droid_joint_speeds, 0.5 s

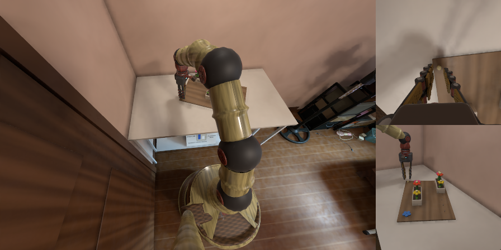R joints -8 26 19 76 0 59 -49, 691 94 60, 0 0 -100, 84 -54 0, 27. Torso joints 14. Camera 45 180 729, 50 -9 -86, -18 -98 0

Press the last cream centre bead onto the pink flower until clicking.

[0.01, 0.04, 0.03, 0.01, 0.00, -0.07, 0.01, 0.84, 0.000]
